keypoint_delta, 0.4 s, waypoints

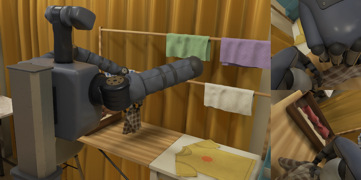R -21 524 1353, 21 93 31, -83 0 55, 0, tips 15 40 122, 16 56 124, 7 45 63, -10 43 56, -22 41 51. L 23 524 1420, 3 100 5, -83 0 55, 0, tips 15 -40 123, 17 -56 124, 7 -45 63, -10 -43 56, -22 -42 51. Base. Camera 680, 1 28 96, 100 -4 0

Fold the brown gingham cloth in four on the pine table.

R460480518502500499502501499t501510496i502491497r500500500l500500500 L461480518501500500501500500t502489496i502511496m500500500r500500500l500500500 B500500500
